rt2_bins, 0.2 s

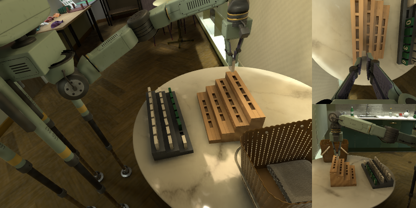R 866 25 981, -1 -1 -100, -100 6 1, 11. Base. Camera 596 -577 1346, -9 75 -65, 98 -6 -19

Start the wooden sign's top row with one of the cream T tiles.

0 142 137 104 128 128 128 254 128 128 128
